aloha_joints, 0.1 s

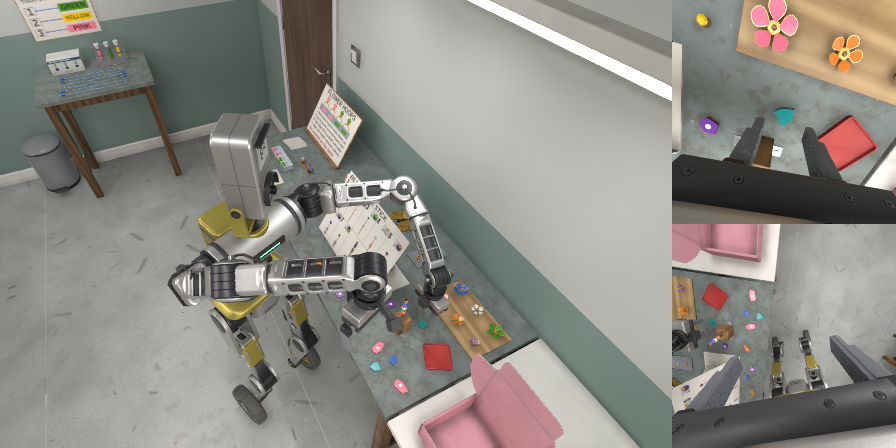R joints 136 -1 -124 48 -36 100 -140, 489 -32 466, 0 0 -100, 0 -100 0, 110. L joints 102 47 -133 83 -75 58 101, 487 333 77, 0 0 -100, 96 -28 0, 48. Torso joints 468. Base. Camera 751 -415 1296, -46 50 -73, 73 68 0
[1.787, 0.824, -2.326, 1.441, -1.310, 1.014, 1.768, 0.44, 2.369, -0.010, -2.160, 0.846, -0.627, 1.751, -2.447, 1.00, 0.468, 0.000, 0.000, 0.000]

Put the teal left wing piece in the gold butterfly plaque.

[1.698, 0.829, -2.258, 1.412, -1.364, 1.007, 1.775, 0.44, 2.369, -0.012, -2.159, 0.840, -0.626, 1.756, -2.449, 1.00, 0.467, 0.000, 0.000, 0.000]
